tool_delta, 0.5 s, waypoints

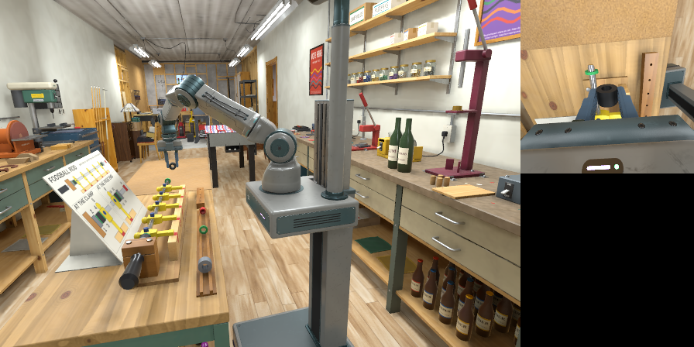R -436 305 1395, 1 100 0, 98 -1 20, 32. Base. Camera 457, -1 25 97, 100 3 0

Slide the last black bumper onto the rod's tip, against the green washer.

R564468544501500500490 B500500500
